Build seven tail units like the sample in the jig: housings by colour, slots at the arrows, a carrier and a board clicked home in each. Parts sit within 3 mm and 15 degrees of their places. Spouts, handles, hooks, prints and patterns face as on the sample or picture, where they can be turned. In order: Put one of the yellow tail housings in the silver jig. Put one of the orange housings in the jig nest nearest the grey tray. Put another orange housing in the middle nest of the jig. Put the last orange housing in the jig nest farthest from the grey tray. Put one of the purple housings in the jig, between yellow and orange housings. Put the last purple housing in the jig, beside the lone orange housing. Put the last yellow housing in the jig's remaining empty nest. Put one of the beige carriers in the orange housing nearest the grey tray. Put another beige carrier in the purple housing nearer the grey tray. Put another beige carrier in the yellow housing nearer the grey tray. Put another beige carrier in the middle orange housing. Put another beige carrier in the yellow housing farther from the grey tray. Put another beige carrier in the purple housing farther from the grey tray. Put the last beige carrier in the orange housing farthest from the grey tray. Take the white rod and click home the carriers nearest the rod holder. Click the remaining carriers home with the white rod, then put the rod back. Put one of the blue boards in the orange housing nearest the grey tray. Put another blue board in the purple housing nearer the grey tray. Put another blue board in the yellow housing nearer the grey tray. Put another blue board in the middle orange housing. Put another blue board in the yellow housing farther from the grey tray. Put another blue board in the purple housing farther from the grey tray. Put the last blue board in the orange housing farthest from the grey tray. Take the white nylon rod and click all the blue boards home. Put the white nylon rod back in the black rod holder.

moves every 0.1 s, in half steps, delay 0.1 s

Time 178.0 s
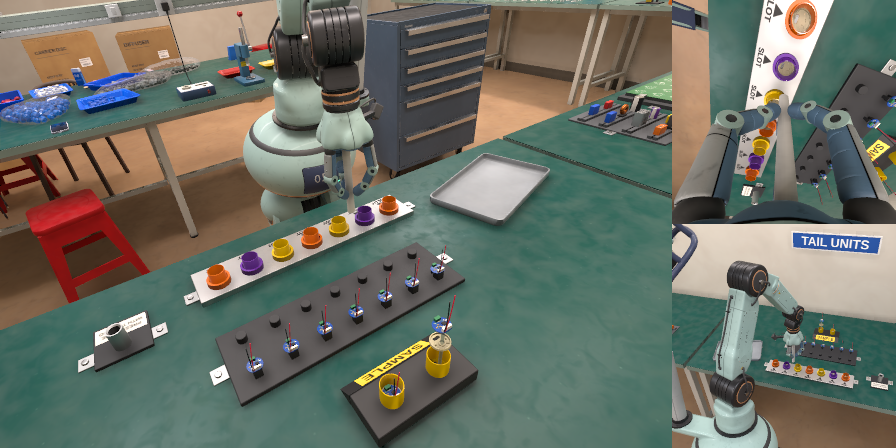C535 R496583397501600500531500405010t500487646i511507646m489506647e489457458

R394502427
R396502429
R396500429
R396500429
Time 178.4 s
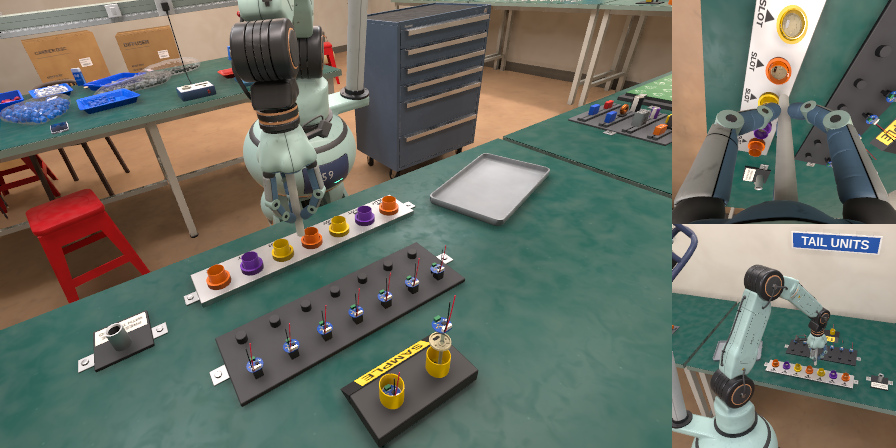C535 R471583380501600500531500405010t500487646i511507646m489506647e480464444

R396502429
R396500429
R396500429
R396500429
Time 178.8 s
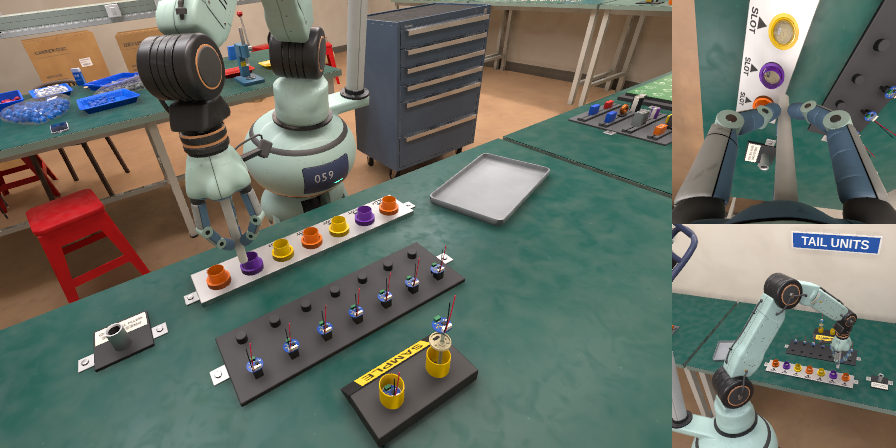C535 R451583366501600500531500405010t500487646i511507646m489506647e472470436

R396500429
R396500429
R401500432
R410500439
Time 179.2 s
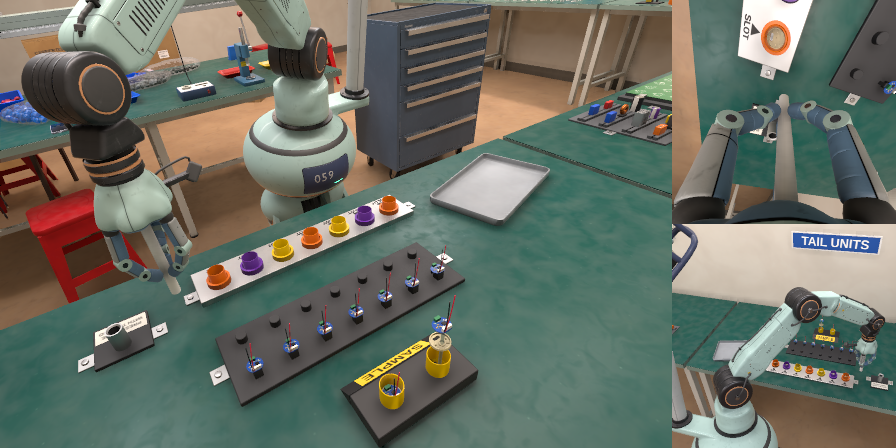C535 R426583349501600500531500405010t500487646i511507646m489506647e456487423

R424500448
R442502459
R460502470
R479502485
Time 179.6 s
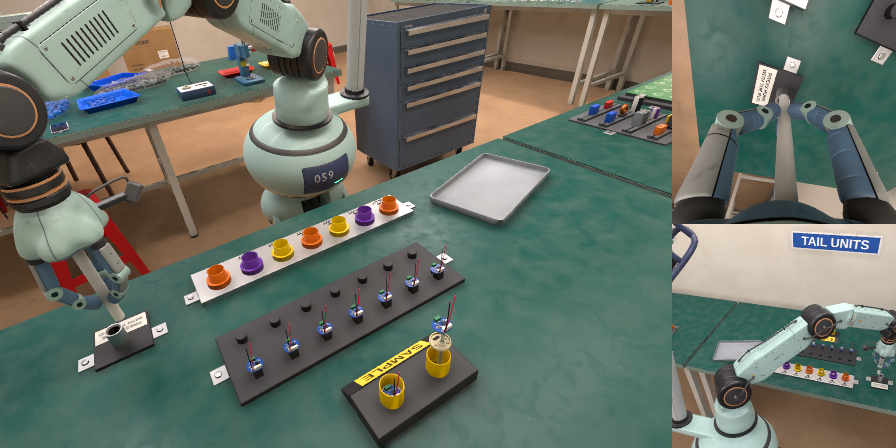C535 R413583340501600500531500405010t500487646i511507646m489506647e449499418

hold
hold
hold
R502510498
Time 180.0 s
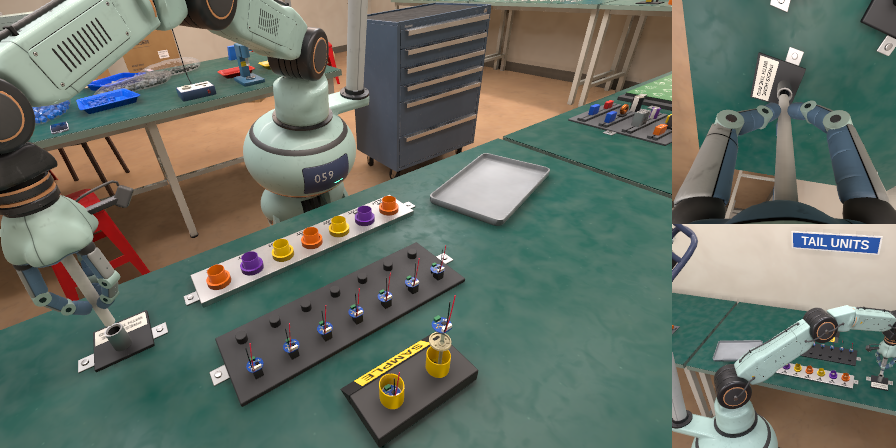C535 R411583339500600500531500405010t500487646i511507646m489506647e447502416

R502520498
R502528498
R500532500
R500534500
